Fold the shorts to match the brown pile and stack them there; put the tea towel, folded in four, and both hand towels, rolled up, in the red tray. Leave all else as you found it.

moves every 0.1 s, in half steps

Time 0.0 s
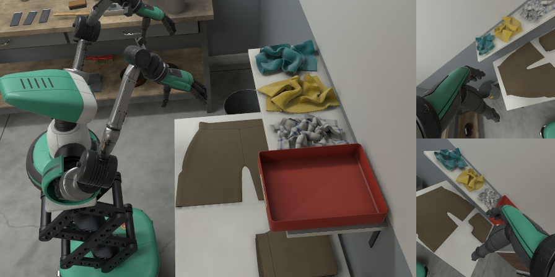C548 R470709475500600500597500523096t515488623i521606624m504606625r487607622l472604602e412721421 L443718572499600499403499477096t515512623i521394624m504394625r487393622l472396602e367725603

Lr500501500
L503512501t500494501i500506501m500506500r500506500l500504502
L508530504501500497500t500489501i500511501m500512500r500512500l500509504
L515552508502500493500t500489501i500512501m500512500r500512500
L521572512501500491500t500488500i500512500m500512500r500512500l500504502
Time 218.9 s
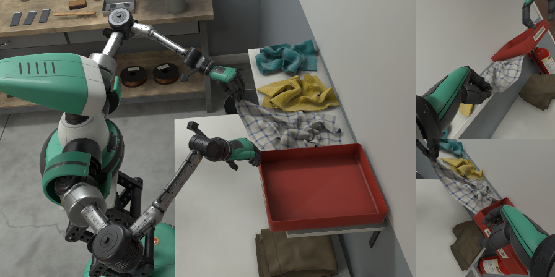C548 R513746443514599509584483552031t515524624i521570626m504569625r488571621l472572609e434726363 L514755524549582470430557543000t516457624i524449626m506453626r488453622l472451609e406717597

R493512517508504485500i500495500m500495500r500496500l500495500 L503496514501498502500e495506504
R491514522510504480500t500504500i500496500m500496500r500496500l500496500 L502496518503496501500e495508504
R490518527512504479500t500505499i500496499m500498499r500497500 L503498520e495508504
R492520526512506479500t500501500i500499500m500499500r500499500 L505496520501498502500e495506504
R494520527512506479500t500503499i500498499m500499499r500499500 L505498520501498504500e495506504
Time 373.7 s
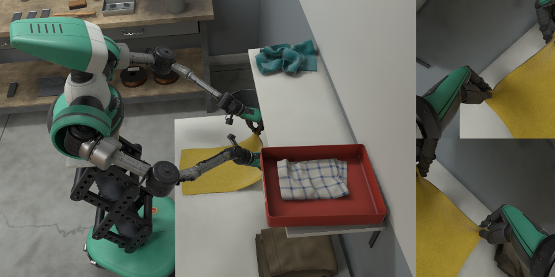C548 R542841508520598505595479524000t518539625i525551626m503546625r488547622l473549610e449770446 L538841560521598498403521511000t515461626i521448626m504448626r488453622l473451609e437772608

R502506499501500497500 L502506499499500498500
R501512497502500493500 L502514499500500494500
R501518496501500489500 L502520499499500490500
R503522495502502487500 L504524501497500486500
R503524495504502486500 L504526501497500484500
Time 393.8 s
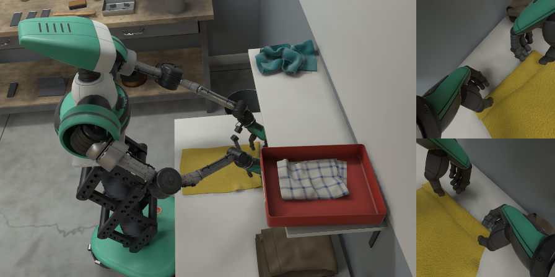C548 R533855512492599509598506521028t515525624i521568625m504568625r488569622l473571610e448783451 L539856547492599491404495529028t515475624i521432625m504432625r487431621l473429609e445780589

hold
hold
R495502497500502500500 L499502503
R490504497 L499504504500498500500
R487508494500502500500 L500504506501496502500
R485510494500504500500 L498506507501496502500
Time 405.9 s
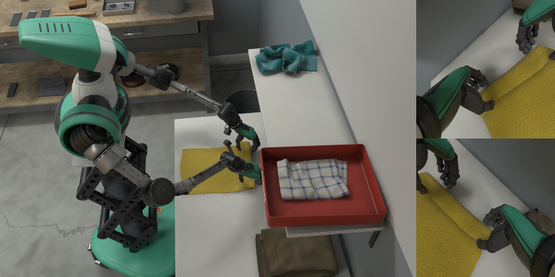C548 R525857508491599508597507524044t515517624i521576625m504577626r488577622l473579609e442788445 L525858549492599491401493516044t515483624i521424625m504424625r488423622l473421610e434790601

hold
L500500500
hold
R497504505t500495500i500506500m500505500r500506500l500505500 L500502500t500506500i500494500m500494500r500494500l500494500
R493508511497500499500t500493500i500507500m500507500r500507500l500506500 L497506503502500499500t500507500i500493500m500493500r500493500
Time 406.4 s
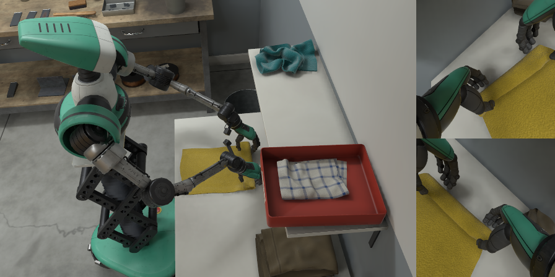C548 R525857508491599509597507524044t515517624i521576625m504577626r488577622l473579609e442788445 L525858549492599491401493515044t515483624i521424625m504424625r488423622l473421610e434790601

R492512513495500497500l500506500 L495512504504500499500l500494500
R494516508i500503500 L496516501
R498518501499500498500 L497516499
R502518499501500497500 L501516497499500498500
R502514499 L502512499
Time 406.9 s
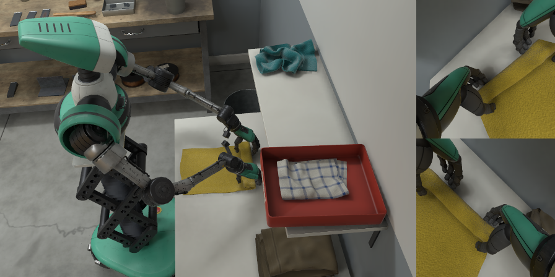C548 R524861510492599507597506524058t515510624i521583625m504583626r488584622l473586609e441790447 L524862550493599492401494515057t515489624i521417625m504417625r488416622l473414610e433791599

R500508500 L502508499499500498500
R500504500 L500504500
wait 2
L500500500
hold
R504502499t500506500i500495500m500495500r500495500l500495500 L502500499t500494500i500505500m500505500r500505500l500504500
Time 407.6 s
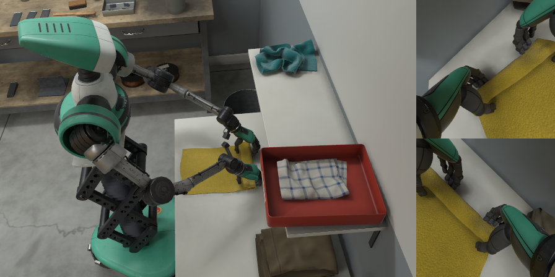C548 R524862510493599507597505524058t515510624i521583625m504583626r488584622l473586609e441790448 L524863550494599492401495515057t515489624i521417625m504417625r488416622l473414610e433792599

R510502499 L503500501l500509500
R509500497501500497500i500495500m500495500r500495500l500495500 L503500501501500496500i500505500r500505500
R501498497501502491500t500504500i500495500m500495500r500495500l500495500 L501498502499498492500t500496500i500505500m500505500r500505500l500502499e494500515
R495496497503502484500t500499500i500499500m500499500r500495500l500495500 L497496503497498486500t499500500i500501500m499500500r500506500l500503499
R492494496504502480500t500505500i500497500m500498500r500494500l500494500 L492492503497498480500t500494500i500503500m500501500l500503500
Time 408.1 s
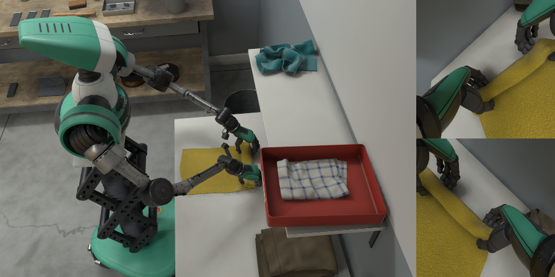C548 R526862510499600508597499523044t515517624i521576625m504576626r488576622l473578609e440791446 L525863550500600491401501514044t515483624i521424625m504424625r488424622l473422609e432792601

R491492499502502476500t501512498i500494499m500497499r500495500l500495500 L491492503500498475500t500488498i500506499m500503499r500504500l500505500
R489492499501502472500t501515498i500492499m500496499 L490492501500498470500t501485498i500508499
R490492501502500468500t501513498i500493499m500495499r500497500l500497500 L490494501502498468500t501488498i500507499m500505500r500504500l500504500
R490494501501500466500t500505500m500496500r500496500l500496500 L490494501502498468500t500496499m500504500r500504500l500504500
R488494502499500466500t499499500i500498500r500495500l500495500 L490492501503498465500t500501500r500505500l500505500
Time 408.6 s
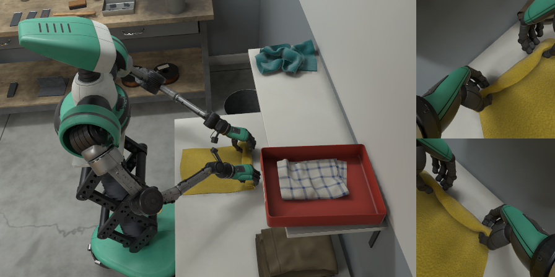C548 R525860509522597510595476522024t516531623i521568624m504572625r488570622l473572609e429797442 L523861550523597492404524513024t516468622i521432624m504427625r488430622l473428609e420799605

R486492503499500466500t499497501m500497501r500495500l500495500 L489492499503498465500t499504501m500502500r500504500l500504500
R488492502499500466500t499497501i500500501m500498500e450530508 L487494500504500467500t499504502i500500501
R488494502500500468500t500497501r500498500e452528514 L489494499504500469500t499510502i500494501m500497501r500493500l500493500
R488494502499500473500t500490501i500507501m500505500r500508500l500510500e455524517 L489496499503500472500t500509501i500493501m500496501r500492500l500491500
R492496501499500479500 L492498501502500480500r500492500
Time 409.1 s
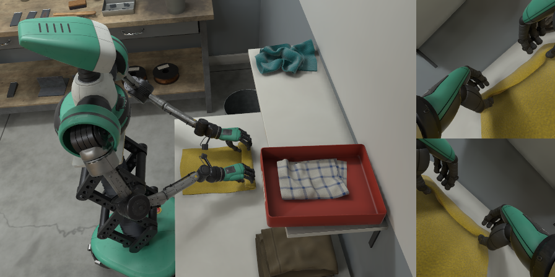C548 R522857509552585510582448521028t515526624i521569625m504569625r488566622l473568609e417805444 L521858550553585495417553514035t515478624i521428625m504427625r488428622l473426609e406807599

Rr500508500
Rm500502500r500504500 L500500500
hold
Rt500502500i500499500m500499500r500499500 Lt500499500i500501500m500501500r500501500
R499496498499500504500t500506500i500495500m500495500r500495500l500495500 L500496500499500504500t500498500i500503500m500502500r500506500l500505500
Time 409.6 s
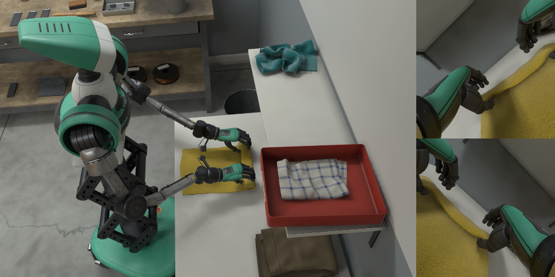C548 R522857510556583510580444521040t515519624i521574626m504574625r488574622l473577609e414806446 L521858550556583495418556515039t515480624i521426626m504426625r488425622l473423609e404808597

R499492496499500511500 L500490500499500511500t500495500
R503488497500500519500t500502500i500498500m500499500 L503486501499500517500t500498500i500503500m500503500r500502500l500502500
R506486498501500527500t500507499i500496499m500499500 L504486501498500526500t500498500m500501500r500501500l500502500
R508486497500500532500t500501500i500498500 L507488502498500532500t500494499i500505499m500503499r500504500l500505500
R511490496500500532500t500505499i500496499m500498499 L511490501496502533500t500499500i500501500m500501500r500503500l500503500
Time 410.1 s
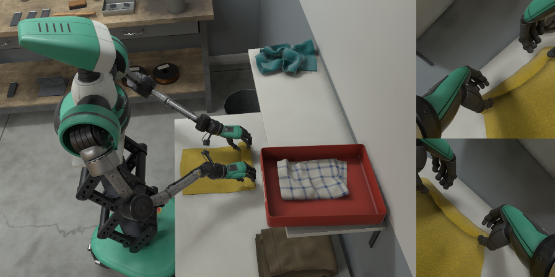C548 R522855509539592509589460521027t515527624i521568625m504570625r488569622l473572609e423800440 L521855550540592494409540514031t515476624i521430625m504429625r488431622l472429609e413803605

R515492499501500534500t500498500i500501500m500499500 L513492500496502533500t500495499i500503499m500502499r500505500l500504500
R516494499501500534500 L515494501496500533500t500502500i500499500m500501500r500498500l500498500
R519496500499500534500 L519496500499502534500t500497500i500502500
R523500501498498532500 L520500497501502534500t500494499i500503500m500501500
R524502502498498532500 L523502499501502534500t501490498i500505499m500502499
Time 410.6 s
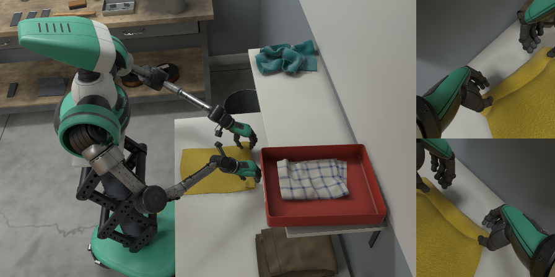C548 R526855509510599509597489523028t515526624i521568625m504569625r488569622l473572609e436792442 L525855551510599493402511514024t515472624i521433625m504431625r488431622l472429609e427794605

R523506501496500533500 L523506499501502534500t500504501i500498501m500500501
R522510503496498531500 L520508497500504532500i500496501
R518514502497498528500 L514514497501504527500m500499501
R513518502498498524500 L510520499501502523500
R509520501498498518500 L506522498502500518500
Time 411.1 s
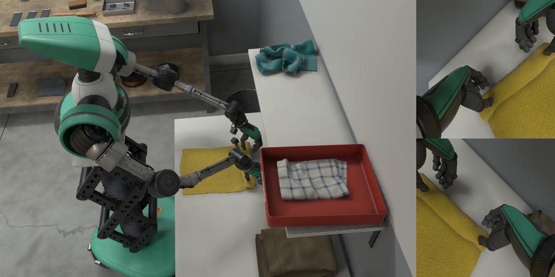C548 R530858509482598505596516525028t515526624i521569625m504569625r488569622l473572609e447786454 L529859551483598493403484516029t515475624i521431626m504431626r488431622l472429609e439787594

R504518501498500511500 L502518499502500512500
R500516500 L500516500502500506500
R500510500499500503500 L500510500501500502500
R500508500 L499506498501500502500
L499504498
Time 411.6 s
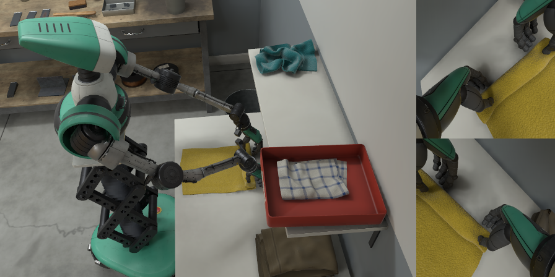C548 R531862510476597504594522525028t515526624i521569625m504569625r488569622l473572609e449785460 L529862551477597494404478516029t515475624i521431626m504431625r488431622l472429609e442784588

Rt500499501 L500502500
hold
hold
Rt500501500r500499500 Lt500498500i500502500m500501500r500501500l500501500
R496500499501500502500t500506500i500496500m500495500r500495500l500495500 L496500501501500502500t500494500i500506500m500505500r500506500l500505500
R493500498 L494500502
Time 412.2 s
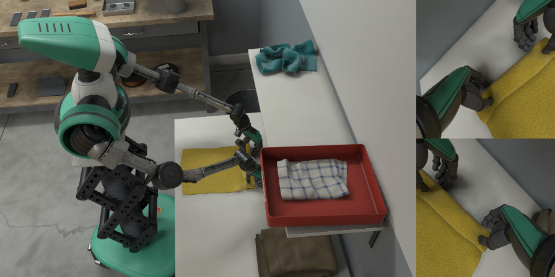C548 R530862509475597504594523525024t515528625i521567625m504567625r488567622l473570609e449785460 L528863551476597494404477516023t515473625i521434626m504434626r488434622l472432609e442784587

R493500498500500500500t500505500i500496500m500495500r500495500l500495500 L494500502499500498500t500494500i500506500m500505500r500506500l500505500
R493500498500500494500t500505500i500496500m500495500r500495500l500495500 L492498503497500492500t500495500i500506500m500505500r500506500l500505500
R490498497504502486500t500505500i500496500m500495500r500495500l500495500 L491496503497500486500t500495500i500507500m500505500r500506500l500505500e480516541
R489496498506502479500t500505500i500496500m500495500r500495500l500495500e475514451 L491496503497498480500t500494500i500507500m500506500r500506500l500505500e472518549
R486496496506502475500t500506499i500495500m500495500r500495500l500495500 L488496502496496476500t499494499i500507499m500506499r500506500l500505500
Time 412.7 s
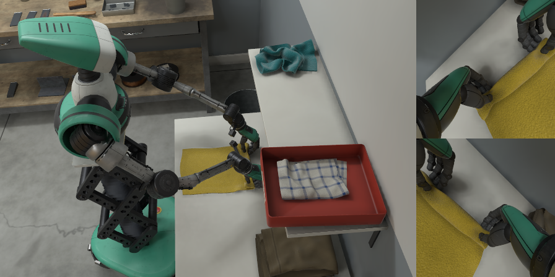C548 R528861509487599506596511524012t515533625i521561625m504560626r488559622l473562609e446787453 L527862551487599493402489516009t516466625i521443626m504442626r488443622l472439609e438788595

R486498496506502475500t500507499i500495500m500494499r500495500l500495500 L488496502495496474500t499494499i500508499m500506499r500506500l500505500
R489498498505502477500i500495500m500494499r500494500l500495500 L491498503496498476500t499494500i500507499m500505500r500506500l500506500
R494498500504502480500t500504500i500495500m500494500r500494500l500495500 L492498503495498480500t500495500i500506499m500504500r500506499l500506500
R496498499505502484500t500505500i500494500m500494500r500494500l500495500 L495498504497498484500t500493499i500507498m500505500r500506499l501506500
R496498499504502486500i500493499m500493499r500494500l500495500 L497498503497500486500t500492499m500506499l501506500
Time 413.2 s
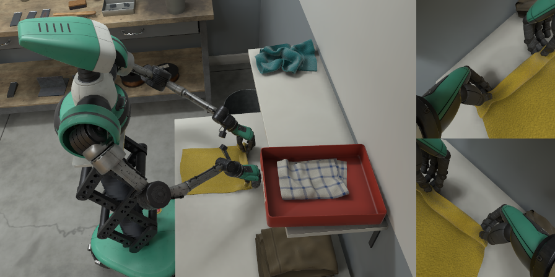C548 R527860508505599511597492522004t515537625i522557627m503555627r488551622l473554609e438791445 L525861551506599489401508514001t516463626i522447626m504448626r488452621l472448609e429793604

Rt500502499i500492498m500492498l500495500 L498500501499500492500t500496499i499504499r500502500
R499500498501500496500i499491498m501492498r500497499l500495500 Lt500492498i498505499m500502499
Rt500507498i499495499m501496498l500497500 Lt500486496i498509497m500504498
Rt500514496i499494497m501496497 Lt501480493i499512496m500505497
Rt501520494i499491496m501495497 L501500502t502480493
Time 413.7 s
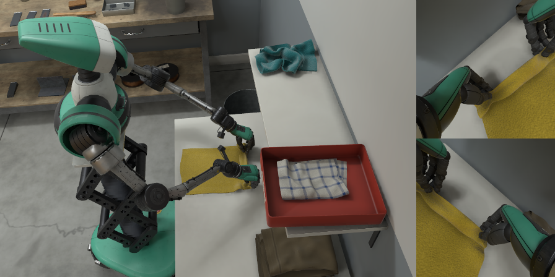C548 R527860509508599512597489522002t516535626i521552626m504553627r488547621l473549609e436792444 L525861551509599489401510514000t515462626i522448626m504449626r488453621l473451609e428794604

Rt501522493i499491496m501493497 Lt502480493
Lt501480493
R502500499t501522493m500493496 L500500500499500498500
R504496499501500496500i499491496m500492496 L503496501501500496500
R506490500499500492500t501522493 L505490503501500491500
R506482500498500488500 L505482503502498487500
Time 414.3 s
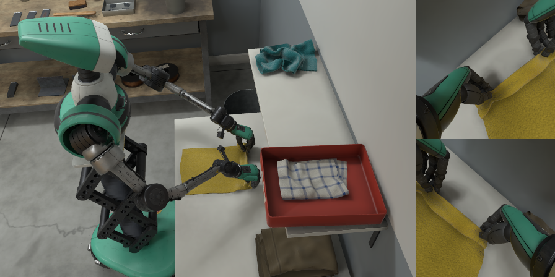C548 R527860508510599512597487522002t516536626i521552626m504553627r488547621l473549609e436793443 L525860551511599489402512514000t516462626i523448626m503449626r488453621l473451609e427794605

R504476499499502484500 L503476503502498482500
R495472497499502479500 L496472501502498480500
R489472499499500479500t501522492 L490472501502498480500
R483478499500500481500 L484478501504500482500
R480486498498500482500 L482486502504500482500
